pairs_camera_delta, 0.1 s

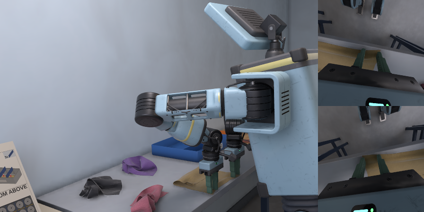R 337 297 1505, 6 99 14, -60 14 -79, 34. L 211 325 1344, 6 99 14, -62 15 -77, 34. Base. Camera 534, -5 -99 -14

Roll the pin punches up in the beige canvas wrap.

R: position x=+0 y=+2 z=+0 grip=+1 | L: position x=+1 y=+2 z=+1 | base forward=+0 left=+0 turn_left=+0.0
